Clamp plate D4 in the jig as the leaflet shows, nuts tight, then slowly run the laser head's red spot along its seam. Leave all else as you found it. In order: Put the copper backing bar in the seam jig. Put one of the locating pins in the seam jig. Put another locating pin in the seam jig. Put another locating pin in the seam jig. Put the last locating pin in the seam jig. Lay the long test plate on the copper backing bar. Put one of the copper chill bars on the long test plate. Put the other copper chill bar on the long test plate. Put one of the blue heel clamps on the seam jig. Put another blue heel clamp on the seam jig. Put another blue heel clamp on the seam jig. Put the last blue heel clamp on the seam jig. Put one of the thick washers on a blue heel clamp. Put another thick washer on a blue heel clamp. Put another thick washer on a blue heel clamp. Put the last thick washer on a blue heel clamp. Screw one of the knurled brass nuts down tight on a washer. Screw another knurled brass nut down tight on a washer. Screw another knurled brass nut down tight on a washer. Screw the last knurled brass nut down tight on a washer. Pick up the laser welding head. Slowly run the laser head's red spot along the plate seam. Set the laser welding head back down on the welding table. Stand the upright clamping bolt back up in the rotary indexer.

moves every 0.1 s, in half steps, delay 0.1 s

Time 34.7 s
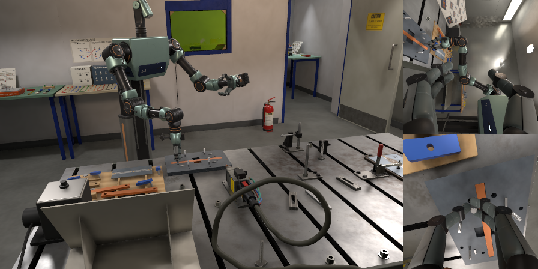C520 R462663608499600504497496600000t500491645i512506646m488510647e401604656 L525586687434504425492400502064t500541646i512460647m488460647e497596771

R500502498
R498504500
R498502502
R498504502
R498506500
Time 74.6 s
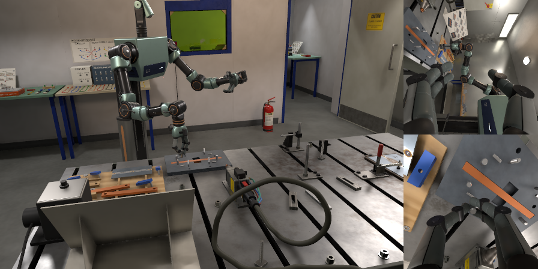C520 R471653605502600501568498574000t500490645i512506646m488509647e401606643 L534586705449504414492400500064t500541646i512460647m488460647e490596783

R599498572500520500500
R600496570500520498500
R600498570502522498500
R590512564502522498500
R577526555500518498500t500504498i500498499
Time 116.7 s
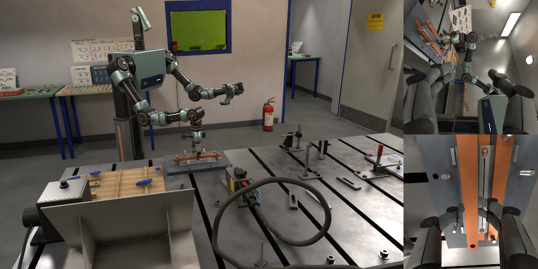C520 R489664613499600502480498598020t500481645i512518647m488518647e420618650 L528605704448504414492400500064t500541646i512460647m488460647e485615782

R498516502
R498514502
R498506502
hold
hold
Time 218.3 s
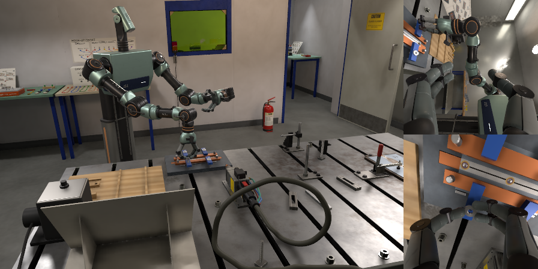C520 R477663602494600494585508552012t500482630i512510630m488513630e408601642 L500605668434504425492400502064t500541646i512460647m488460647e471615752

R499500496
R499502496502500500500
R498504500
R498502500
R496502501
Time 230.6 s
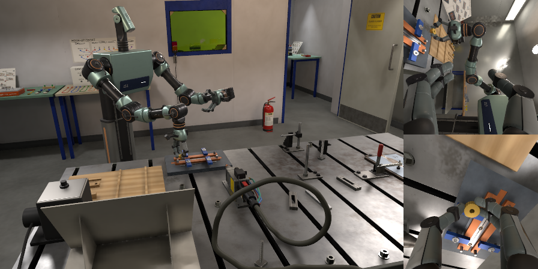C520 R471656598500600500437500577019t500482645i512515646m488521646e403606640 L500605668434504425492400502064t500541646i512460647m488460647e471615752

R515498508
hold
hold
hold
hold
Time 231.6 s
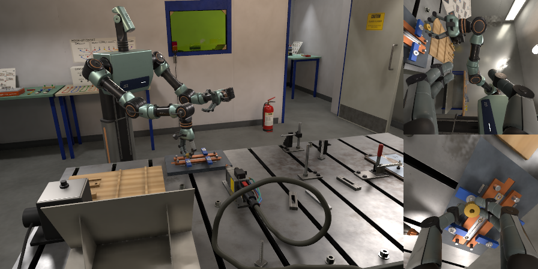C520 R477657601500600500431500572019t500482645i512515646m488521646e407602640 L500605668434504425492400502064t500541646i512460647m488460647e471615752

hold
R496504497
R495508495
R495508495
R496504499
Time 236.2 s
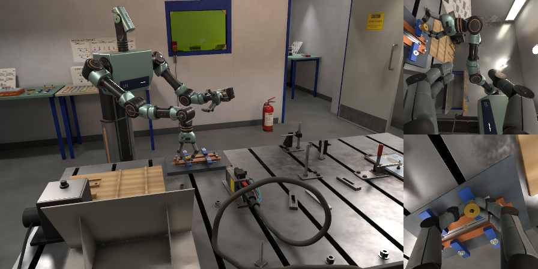C520 R477661600500600499404500526018t500482645i512515646m488520646e407601639 L500605668434504425492400502064t500541646i512460647m488460647e471615752

R499498506500498500500t500509497i500494498m500492498
R499498506500496500500t500499500i500501500m500501500
R499498506500490500500t500498500i500502500m500502500
R499498506502452500500t500497500i500502500m500503500
R499500508502408500500t500497500i500503500m500503500
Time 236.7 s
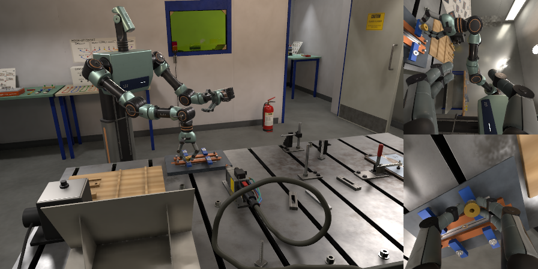C520 R478661601499600499402499519023t500480645i512517646m488522646e408600639 L500605668434504425492400502064t500541646i512460647m488460647e471615752

R497498506500386500500t500497500
R496498503500384498500i500501499m500499500
R496498501502386500500
R496498501500384500500
R496496501500384500500
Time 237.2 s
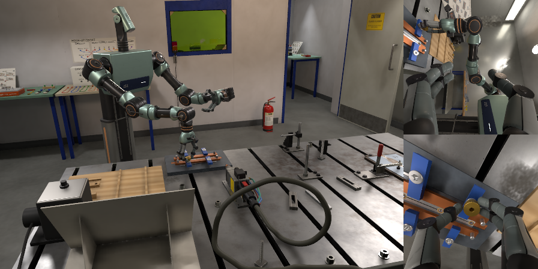C520 R478661602499600500433499426029t500476645i512521646m488523646e407601640 L500605668434504425492400502064t500541646i512460647m488460647e471615752

R494498503500386500500i500502500
R496498501500384500500t500499500i500503501m500501500
R496498501502384500500
R496496499502386500500
R494498497500386500500t500499500i500501500
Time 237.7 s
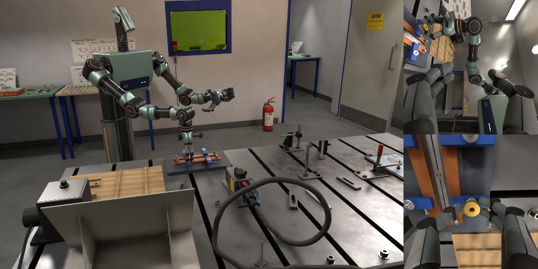C520 R477661602500600500532500405031t500476645i512523646m488523646e407602640 L500605668434504425492400502064t500541646i512460647m488460647e471615752

R494498497500384500500i500501500
R494498499500384500500
R496496499500382500500
R496498499500384500500i500501500
R498498498500386500500
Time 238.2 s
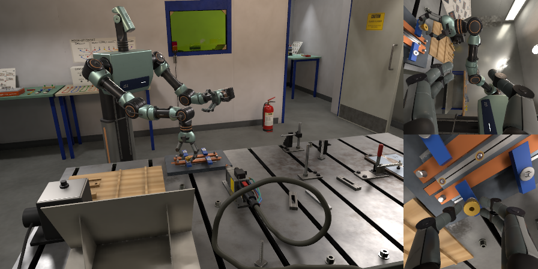C520 R477661601500600499598500482032t500475645i512524646m488524646e407602640 L500605668434504425492400502064t500541646i512460647m488460647e471615752

R498498498500386500500
R498498498500384500500
R496498499502384500500
R498498500500384500500
R498498500500384500500
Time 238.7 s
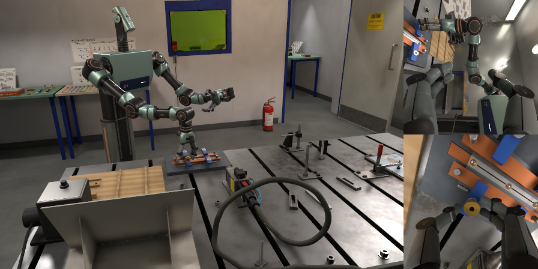C520 R477661601500600500564500577032t500475645i512525646m488524646e407602640 L500605668434504425492400502064t500541646i512460647m488460647e471615752

R498498500500384500500
R498496500500384500500
R498498502500386500500
R500498502500386500500
R500498502500386500500
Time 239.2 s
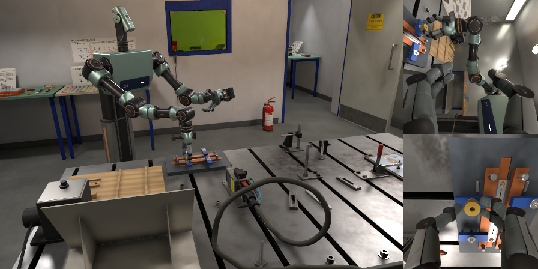C520 R477661601500600500464500593032t500475645i512525646m488524646e407601639 L500605668434504425492400502064t500541646i512460647m488460647e471615752

R498498502500424500500
R496498501500468500500
R496498501500494500500
hold
Rt500502500i500498500m500499500
Rt500504500i500496500m500496500
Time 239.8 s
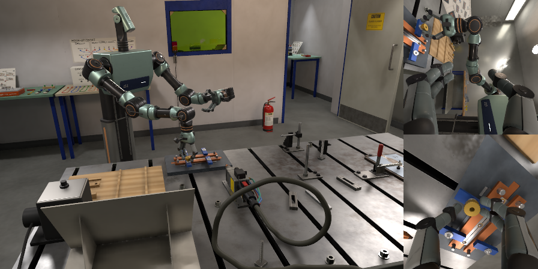C520 R478661601500600500427500568032t500475645i512525646m488524646e407601639 L500605668434504425492400502064t500541646i512460647m488460647e471615752

R498496500500502500500t500504500
Rt500504500i500496500
R496498499500506500500t500504500i500495500m500501500
R496498499500540500500t500504500i500501500
R496498499500584500500t500502499i500498499m500498499
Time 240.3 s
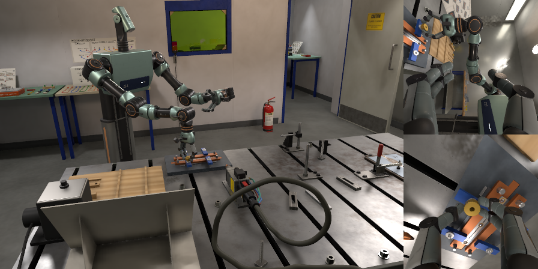C520 R478661601499600500431500572025t500480645i512521647m488522646e407600639 L500605668434504425492400502064t500541646i512460647m488460647e471615752

R496498501498608498500t500511496i500491497m500491498
R494498501498614500500t500519491i500483494m500484495
R494498501500614500500t500522490i500481493m500482494
R496498501500616500500t500523489i500482493m500483494
R496496501500616498500
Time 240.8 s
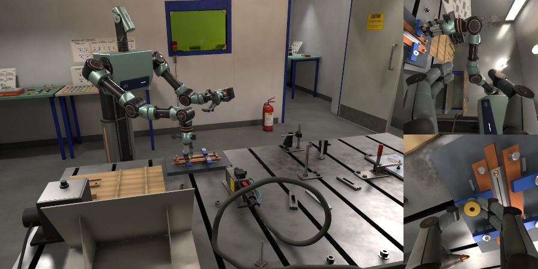C520 R477661601500600500513500599020t500482645i512519646m488519646e407601639 L500605668434504425492400502064t500541646i512460647m488460647e471615752

R496496501500616498500
R496496501500614500500t500522490
R496496503500614500500
R497496504500614500500t500520491i500484494m500485495
R497496504500616500500t500517493i500486495m500487496
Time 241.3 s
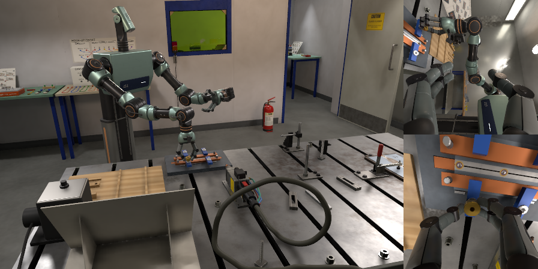C520 R477661601500600500596500528020t500482644i512519646m488519646e407602640 L500605668434504425492400502064t500541646i512460647m488460647e471615752

R498496502498616500500t500521491i500483494m500484495
R500498502498616500500t500522490i500482494m500483494
R500498502500618500500t500518492i500486495m500487495
R500496502500618498500t500519492i500486495
R500498502500616498500t500522490i500484494m500485494
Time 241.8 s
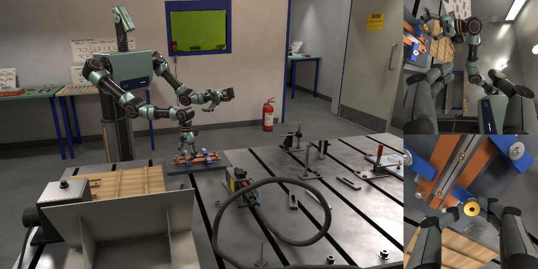C520 R477661602500600500570500429020t500482645i512518646m488519646e407602640 L500605668434504425492400502064t500541646i512460647m488460647e471615752

R500498500500614500500i500483493m500484494
R500496500500616500500
R500498500498614500500
R500498500498614500500
R500496498500616500500
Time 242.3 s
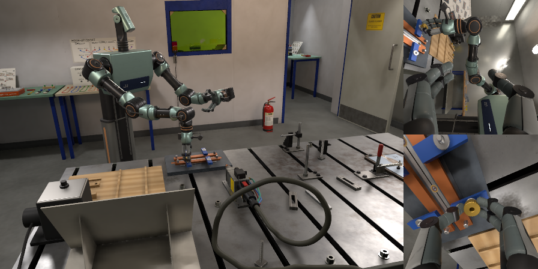C520 R477661602500600499473499404020t500482645i512518646m488519646e407602640 L500605668434504425492400502064t500541646i512460647m488460647e471615752

R498498498500616498500
R498498498500616498500
R498496498500616500500
R498498498500614500500
R498498498498614500500
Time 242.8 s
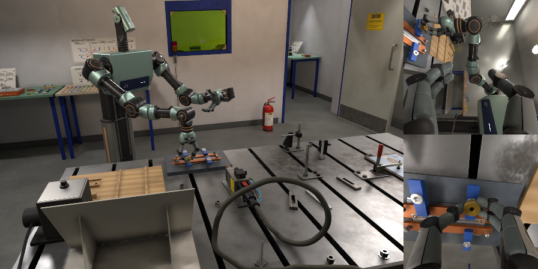C520 R478661602500600500403500477020t500482645i512518646m488519646e407601640 L500605668434504425492400502064t500541646i512460647m488460647e471615752

R496496497498586500500
R496496499500540500500
hold
Rt500516493i500488496m500488496
Rt500515494i500489496m500489496
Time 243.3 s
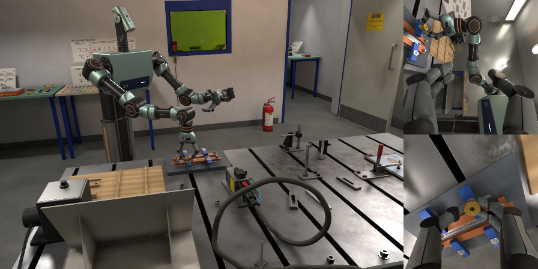C520 R478661601500600500403500526020t500482645i512519646m488519646e407601640 L500605668434504425492400502064t500541646i512460647m488460647e471615752

Rt500507498i500495499m500495499
Rt500500499i500499500m500499500
R496498499500498500500t500499500i500501500m500501500
R496498499500496500500t500498500i500502500m500502500
R498498500500468500500t500497500i500503500m500503500
R498498502500424500500
R496498503500394500500m500502499
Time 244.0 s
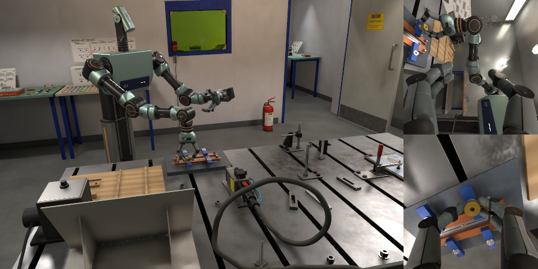C520 R478661601500600500401500517026t500479645i512521647m488522646e408601639 L500605668434504425492400502064t500541646i512460647m488460647e471615752

R496498503500384500500
R496498503500384500500t500499500
R496498503502384500500t500498501i500501500m500501501
R496498503502382500500t500498500
R496498501500386500500i500501500
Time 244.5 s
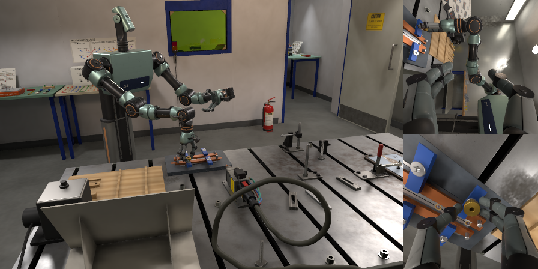C520 R478661602500600500435500424030t500476645i512523647m488524646e407601640 L500605668434504425492400502064t500541646i512460647m488460647e471615752

R494498501500386500500t500499500i500501500
R494498501500384500500
R494498499500384500500
R496498499500384500500
R496496499502386500500
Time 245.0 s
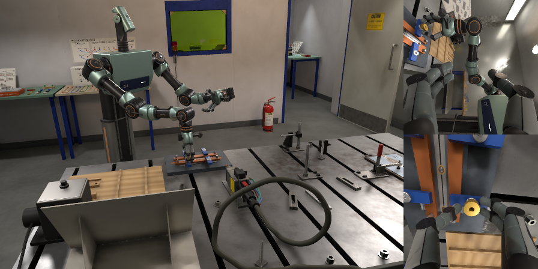C520 R477661602500600499544500410033t500475645i512524647m488524647e407602640 L500605668434504425492400502064t500541646i512460647m488460647e471615752

R496498499502384500500
R496498497500382500500
R496498497500386500500
R496496499500384500500
R496496499500384500500
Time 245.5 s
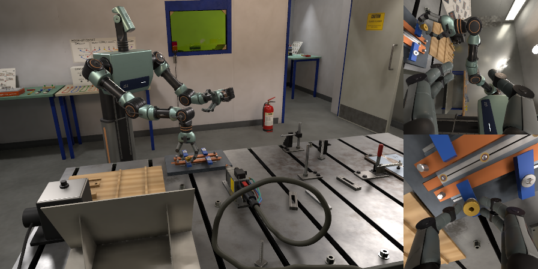C520 R477661601500600500600500494033t500475645i512524647m488524647e407602640 L500605668434504425492400502064t500541646i512460647m488460647e471615752

R496498499500384500500
R498498498500384500500
R498498498500386500500
R498498500500382500500
R498498500500384500500
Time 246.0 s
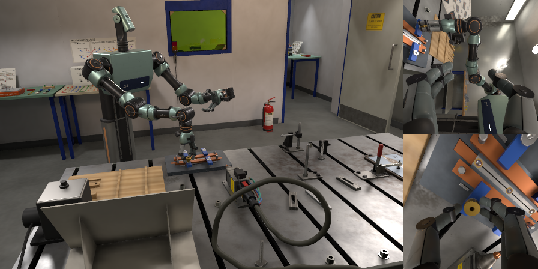C520 R477661601500600499553500585033t500475645i512524647m488524647e407602640 L500605668434504425492400502064t500541646i512460647m488460647e471615752

R500498500500386500500
R500496500500386500500
R498498502500384500500
R498498502500386500500
R498498502500406500500
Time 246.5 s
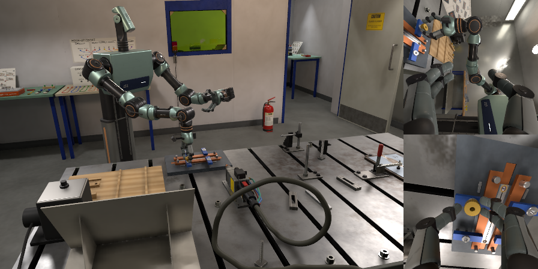C520 R477661601500600500462500592033t500475645i512524647m488524647e407601639 L500605668434504425492400502064t500541646i512460647m488460647e471615752

R498498502500450500500
R498498502500484500500
hold
hold
R496498501500502500500t500505500i500495500m500495500
hold
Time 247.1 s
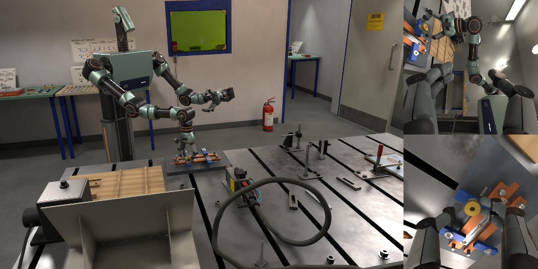C520 R478661601500600500426500568033t500475645i512524647m488524647e407601639 L500605668434504425492400502064t500541646i512460647m488460647e471615752

R496498499500504500500t500505500i500495500m500495500
R496498499500512500500t500505500i500495500m500495500
R496498499500550500500t500505500i500499500m500499500
R496498499500590500500t500504499i500496499m500496499
R494498499500610500500t500513495i500489496m500488496
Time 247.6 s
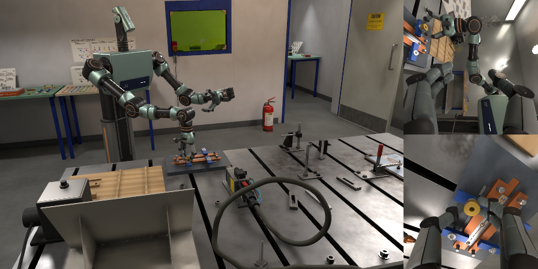C520 R477661601500600500439500579023t500480646i512520647m488520647e407601639 L500605668434504425492400502064t500541646i512460647m488460647e471615752

R494498499500616500500t500521490i500482493m500481493
R494498501500618500500t500523489i500480492m500480492
R494498501500618500500t500524489i500480492m500480492
R496496501498616500500t500523489
R496496501498614500500
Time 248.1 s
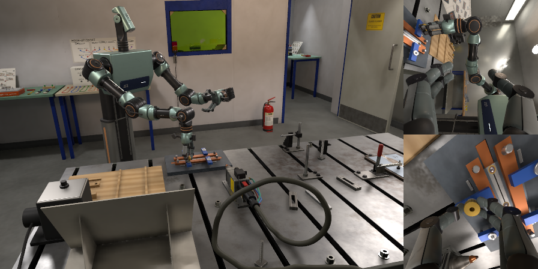C520 R477661601500600500527500596020t500482645i512518646m488519647e407601639 L500605668434504425492400502064t500541646i512460647m488460647e471615752

R496496501500616500500
R496496501500616500500
R496496501500614500500
R497496504498616500500
R498496502498618500500
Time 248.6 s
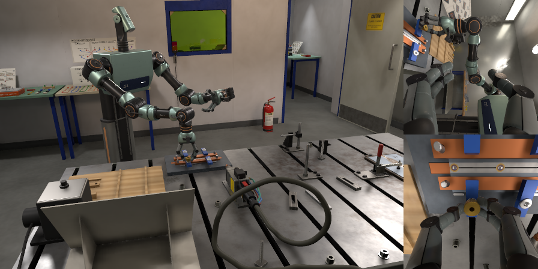C520 R477661601499600500597501524020t500482645i512518646m488519646e407602640 L500605668434504425492400502064t500541646i512460647m488460647e471615752

R498496502500618500500
R498496502500614498500
R500498502500616500500
R500496502498616500500
R500496500498618500500
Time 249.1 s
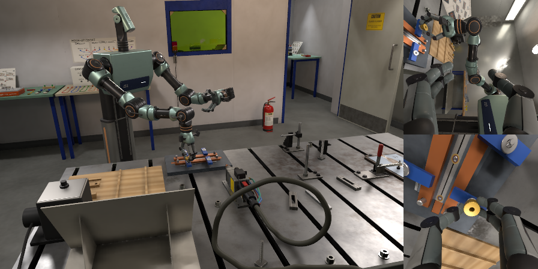C520 R477661602500600500560500420020t500482645i512518646m488518646e407602640 L500605668434504425492400502064t500541646i512460647m488460647e471615752

R500498500500616500500
R500496500500614498500
R498496500500614498500
R498498498500614500500
R498498498500618500500
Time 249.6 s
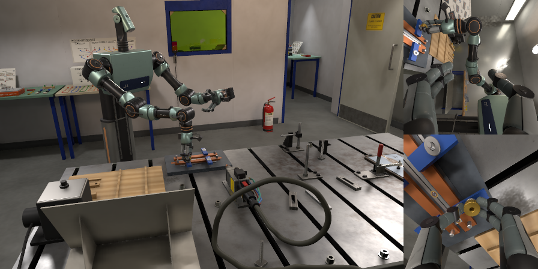C520 R477661602500600500460500409020t500482645i512518646m488518646e407602640 L500605668434504425492400502064t500541646i512460647m488460647e471615752

R498496498498618500500
R498496498498616500500
R498498498500614500500
R496496497500612500500
R496496497500578500500
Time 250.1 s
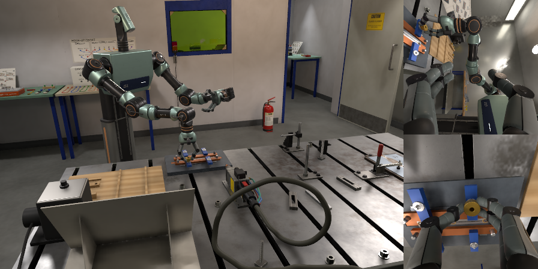C520 R478662601500600500400500492019t500482645i512518646m488519646e407601640 L500605668434504425492400502064t500541646i512460647m488460647e471615752

R496498499500534500500
hold
hold
Rt500520491i500484494m500483494
R496496499500498500500t500509497i500493498m500493498
R496496499500496500500t500499500i500501500m500501500
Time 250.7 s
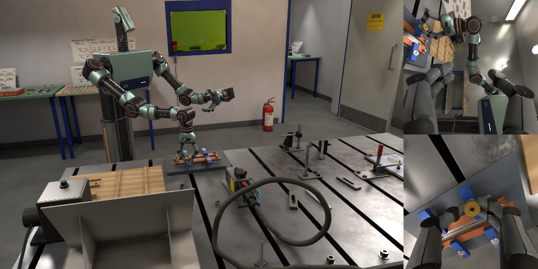C520 R478662601500600500404500526020t500482645i512518646m488519646e407601639 L500605668434504425492400502064t500541646i512460647m488460647e471615752

R496498499500490500500t500498500i500502500m500502500
R498498502500452500500t500497500i500503500m500503500
R498498502500408500500t500497500i500503500m500503500
R497498504500388498500t500496500i500504500m500504500
R496498503500386498500
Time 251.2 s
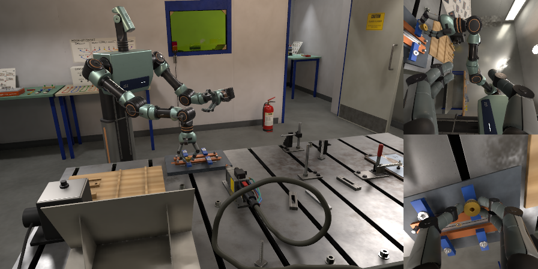C520 R478661601499600500400499491027t500478645i512522647m488522647e408600639 L500605668434504425492400502064t500541646i512460647m488460647e471615752

R494498503500384500500
R496498503500384500500t500499500
R496498503502384500500t500499500
R496498501502386500500
R494496499500384500500m500499500
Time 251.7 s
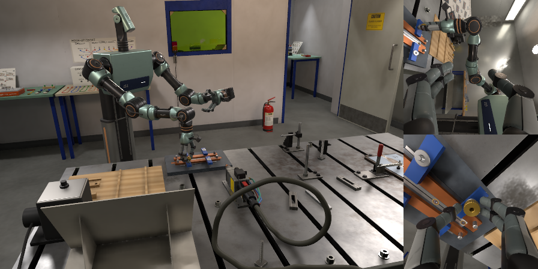C520 R477662602500600500459500409033t500475645i512525647m488525647e407601640 L500605668434504425492400502064t500541646i512460647m488460647e471615752

R494496499500384500500
R494498501500384500500
R496498501500384500500
R496498499500384500500
R496498497500384500500
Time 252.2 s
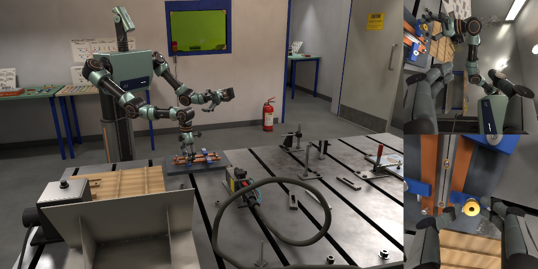C520 R477661602499600500560500420033t500474645i512525647m488524647e407602640 L500605668434504425492400502064t500541646i512460647m488460647e471615752

R496498497502382500500
R496498499502384500500
R496496499500386500500
R496498499500384500500
R498498500500386500500
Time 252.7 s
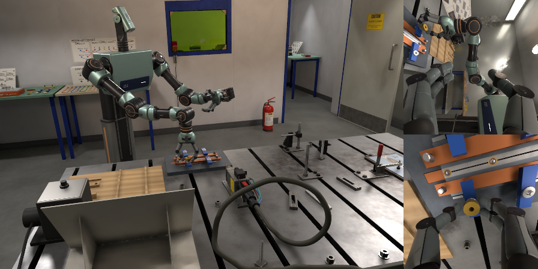C520 R477661601500600500599501513033t500474645i512525647m488524647e407602640 L500605668434504425492400502064t500541646i512460647m488460647e471615752

R498498498500386500500
R498498498500386500500
R498496500502384500500
R498496500502382500500
R498498500500386500500
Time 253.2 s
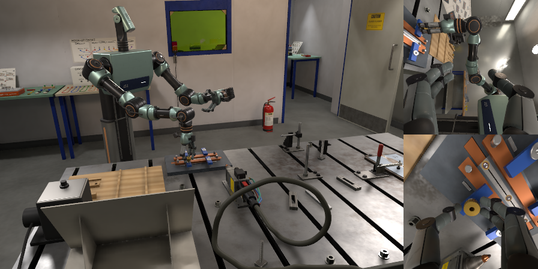C520 R477661601500600500546500589033t500474645i512525647m488524647e407601639 L500605668434504425492400502064t500541646i512460647m488460647e471615752

R498498500500386500500
R498498502500384500500
R500498502500388498500
R497498504500422498500
R498498502500468500500
